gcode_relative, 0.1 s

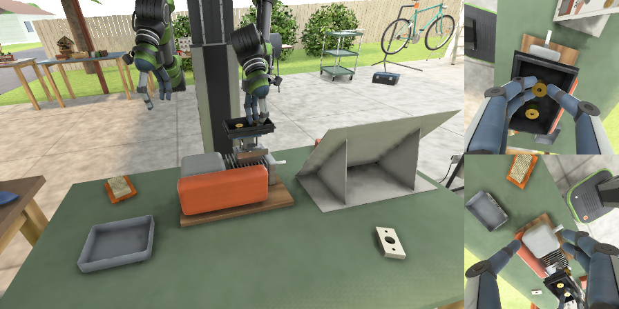R 515 -264 330, 0 0 -100, -88 47 0, 66, tips 0 -42 146, 12 41 146, -12 41 146. L 587 25 246, 0 0 -100, 98 18 0, 13, tips 0 15 144, 12 -16 146, -12 -16 146. Base. Camera 1222 -172 532, -84 15 -52, 21 98 -6

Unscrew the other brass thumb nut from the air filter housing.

T1 G91 G1 X0.0 Y0.0 Z0.0 A0.0 B0.0 C0.0 S65.3
T2 G91 G1 X-0.4 Y-0.1 Z0.8 A0.0 B0.0 C2.8 S0.0
T2 M100 (index) 0.0 1.1 -0.1
T2 M100 (middle) 0.0 1.3 0.2
